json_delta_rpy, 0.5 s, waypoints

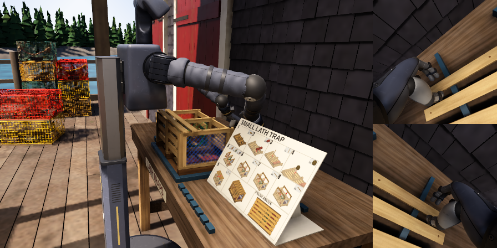R 596 -175 52, -5 0 -100, 100 -3 -5, 33, tips 15 23 125, 24 71 126, 7 70 125, -10 40 66, -21 39 60. L 606 101 52, -6 0 -100, -100 4 6, 33, tips 15 -23 125, 23 -71 126, 6 -71 125, -10 -40 66, -21 -39 59. Base. Camera -240 -1224 545, 36 89 -27, 93 -37 2

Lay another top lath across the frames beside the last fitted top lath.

{"right": {"position": {"x": 0.2, "y": 0.0, "z": -22.5}, "grip": 0.35, "thumb": {"thumb_x": -0.1, "thumb_y": -0.6, "thumb_z": 0.3}, "index": {"index_x": -0.1, "index_y": 0.2, "index_z": -0.2}, "middle": {"middle_x": 0.8, "middle_y": -0.4, "middle_z": 0.3}, "ring": {"ring_x": 0.0, "ring_y": 0.0, "ring_z": -0.6}, "little": {"little_x": 0.3, "little_y": 0.0, "little_z": 0.0}}, "left": {"position": {"x": -0.3, "y": 0.0, "z": -21.9}, "thumb": {"thumb_x": 0.0, "thumb_y": -0.1, "thumb_z": 0.0}, "ring": {"ring_x": 0.0, "ring_y": -0.1, "ring_z": -0.6}, "little": {"little_x": 0.4, "little_y": -0.1, "little_z": -0.1}}, "base": {"forward": -0.1, "left": 0.0, "turn_left": 0.0}}
